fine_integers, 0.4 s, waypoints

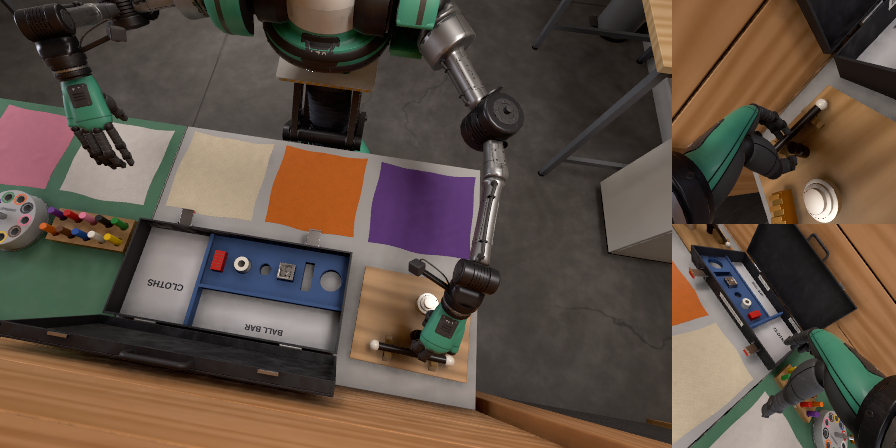R 423 -370 1060, 0 0 -100, 91 42 0, 96, tips 15 -12 123, 21 106 124, 4 106 125, -13 107 122, -28 104 102. L 707 333 884, 1 1 -100, -97 26 -1, 34, tips 15 -22 124, 23 -72 126, 6 -72 126, -10 -40 66, -22 -39 59. Base. Camera 774 134 1687, -35 -4 -94, -16 99 1
42348,-37027,105974,-16946,-26432,-41,9600,1494,-1203,12306,2112,10564,12424,394,10632,12533,-1255,10668,12163,-2815,10435,10223,70731,33279,88450,-19066,24854,-2,3430,1502,-2248,12424,2346,-7168,12573,629,-7188,12562,-987,-3992,6574,-2160,-3925,5943,0,0,0

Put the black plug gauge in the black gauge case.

42351,-37044,105966,-16945,-26431,-45,9600,1492,-1200,12307,2112,10562,12425,393,10631,12533,-1256,10666,12164,-2816,10434,10224,70880,33290,86008,-19138,24822,105,3365,1480,-2294,12430,2342,-7162,12575,701,-7126,12511,-991,-3983,6574,-2112,-3904,5946,13,-8,-1
